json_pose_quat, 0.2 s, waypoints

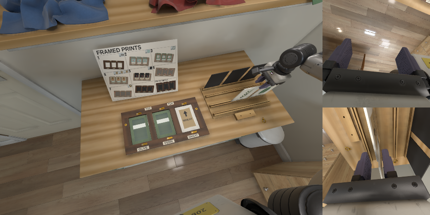R 384 -615 1005, 0 0 -100, 99 -11 0, 26. L 220 380 1282, 0 0 -100, 0 -100 0, 94. Base. Head -20 66. Camera 216 -20 1521, 38 -14 -91, -34 -94 0
{"right": {"position": [0.384, -0.615, 1.005], "rotation": [0.001, -0.746, -0.666, -0.001], "gripper": 0.026}, "left": {"position": [0.220, 0.380, 1.282], "rotation": [0.000, -1.000, 0.000, 0.000], "gripper": 0.094}, "base": [0.000, 0.000, 0.000], "head": [-0.348, 1.151]}

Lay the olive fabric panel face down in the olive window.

{"right": {"position": [0.384, -0.613, 0.981]}}
